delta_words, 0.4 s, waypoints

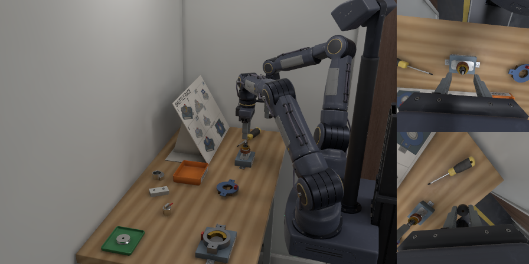R 317 739 1885, 0 100 -1, 82 0 57, 26. L 195 755 1714, 0 100 -1, -27 -1 -96, 52. Base. Camera 1737, 0 40 92, 100 0 0

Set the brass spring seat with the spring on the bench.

R right 5 up 1 away 6 cw 2 close 9 L down 11 away 2 tipaway 0 B500500500
